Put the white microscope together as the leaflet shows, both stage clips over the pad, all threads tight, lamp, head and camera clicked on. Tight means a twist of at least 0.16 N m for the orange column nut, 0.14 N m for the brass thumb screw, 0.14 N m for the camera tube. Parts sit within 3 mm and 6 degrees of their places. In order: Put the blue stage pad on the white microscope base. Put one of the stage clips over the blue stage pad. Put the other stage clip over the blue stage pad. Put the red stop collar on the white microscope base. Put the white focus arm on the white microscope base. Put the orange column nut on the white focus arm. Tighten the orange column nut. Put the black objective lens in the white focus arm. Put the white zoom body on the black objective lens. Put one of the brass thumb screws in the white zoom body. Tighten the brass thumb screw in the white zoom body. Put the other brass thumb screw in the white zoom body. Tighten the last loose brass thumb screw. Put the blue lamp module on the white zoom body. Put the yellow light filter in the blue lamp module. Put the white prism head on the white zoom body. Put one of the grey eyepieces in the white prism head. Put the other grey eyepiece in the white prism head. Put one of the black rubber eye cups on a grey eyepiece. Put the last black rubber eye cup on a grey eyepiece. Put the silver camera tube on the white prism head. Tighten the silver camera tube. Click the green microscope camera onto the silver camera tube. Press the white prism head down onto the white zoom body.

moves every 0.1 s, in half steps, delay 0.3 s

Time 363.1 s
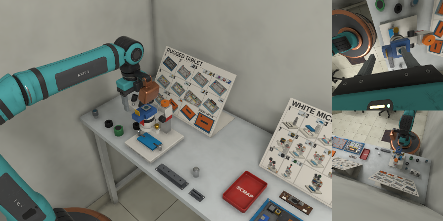C539 R462675480501600500570499571072

R457516616500504500500
R465530618501504501500
R476542619501506501500
R485558613
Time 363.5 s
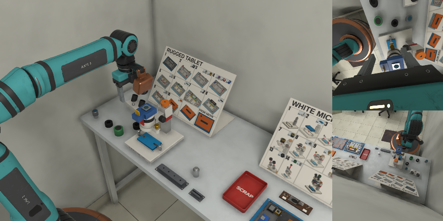C539 R456676495500600500571500570072

R493572609501506501500
R498580605
R500582603501506501500
R501582603
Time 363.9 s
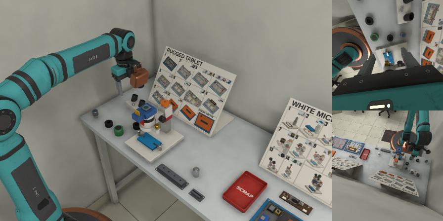C539 R453683514500600500573500568072

R504584600501506501500
R503590593
R501594581501504498500
R502594559
